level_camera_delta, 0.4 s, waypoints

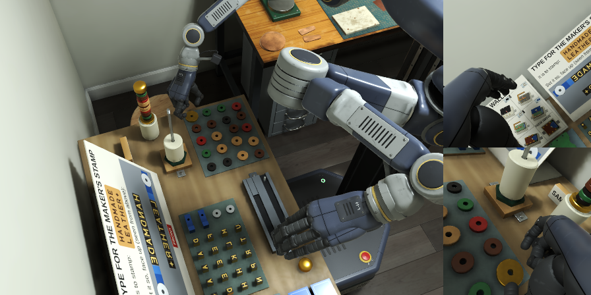R -93 1165 867, 22 96 -17, -60 0 -80, 30, tips 16 16 107, 16 78 107, 6 44 74, -10 40 66, -22 39 60. L 152 761 302, -25 97 -5, 95 26 18, 96, tips 15 12 123, 21 -106 124, 4 -106 125, -13 -107 122, -28 -104 102. Base. Camera 2022, 0 85 53, 100 0 0

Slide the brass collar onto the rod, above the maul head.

R501538498500500500501t500500500i499500500m500500500r500500500l500500500 L500500500 B500500500
